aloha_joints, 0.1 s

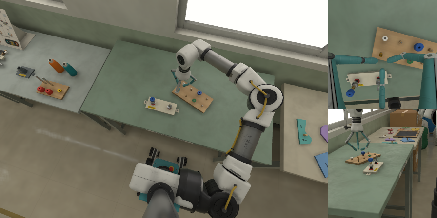R joints 114 15 -111 77 -67 80 4, 565 44 970, -1 0 -100, -60 -80 0, 28, tips 0 -20 167, 18 10 167, -18 10 167. Torso joints 306. Camera 93 11 1805, 35 10 -93, 28 -96 0
[1.986, 0.255, -1.930, 1.343, -1.173, 1.402, 0.068, 0.16, 0.000, -0.020, 0.167, 0.018, 0.010, 0.167, -0.018, 0.010, 0.167, 0.306]

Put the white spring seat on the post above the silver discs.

[1.909, 0.226, -1.937, 1.162, -1.208, 1.405, -0.202, 0.15, 0.000, -0.020, 0.168, 0.017, 0.010, 0.167, -0.017, 0.010, 0.167, 0.306]
